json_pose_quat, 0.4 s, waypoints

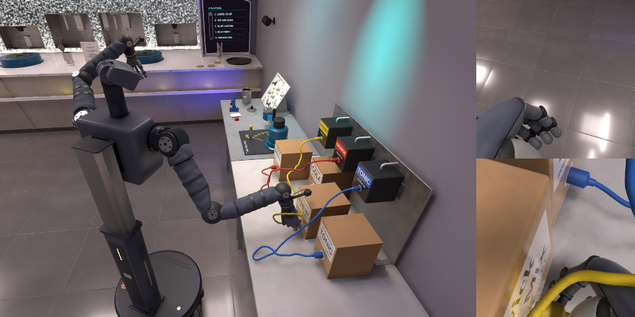R 228 -742 58, 65 -9 -76, -72 -39 -57, 18, tips 11 31 123, 25 65 125, 6 64 126, -11 43 56, -22 42 51. L 598 324 517, 11 -47 -87, -33 -85 41, 44, tips 14 -17 125, 21 -77 125, 4 -76 126, -12 -77 121, -28 -79 109. Base. Camera -708 -813 1015, 77 30 -56, 37 -93 0
{"right": {"position": [0.228, -0.742, 0.058], "rotation": [0.155, -0.772, 0.532, -0.313], "gripper": 0.018, "thumb": [0.011, 0.031, 0.123], "index": [0.025, 0.065, 0.125], "middle": [0.006, 0.064, 0.126], "ring": [-0.011, 0.043, 0.056], "little": [-0.022, 0.042, 0.051]}, "left": {"position": [0.598, 0.324, 0.517], "rotation": [0.232, 0.956, -0.151, 0.097], "gripper": 0.044, "thumb": [0.014, -0.017, 0.125], "index": [0.021, -0.077, 0.125], "middle": [0.004, -0.076, 0.126], "ring": [-0.012, -0.077, 0.121], "little": [-0.028, -0.079, 0.109]}, "base": [0.000, 0.000, 0.000]}

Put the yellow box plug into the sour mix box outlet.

{"right": {"position": [0.238, -0.752, 0.060], "rotation": [0.157, -0.770, 0.531, -0.316], "gripper": 0.003, "thumb": [0.019, 0.066, 0.108], "index": [0.022, 0.048, 0.119], "middle": [0.005, 0.045, 0.117], "ring": [-0.011, 0.044, 0.055]}, "left": {"position": [0.600, 0.322, 0.516], "rotation": [0.231, 0.956, -0.151, 0.096], "thumb": [0.015, -0.017, 0.125]}}
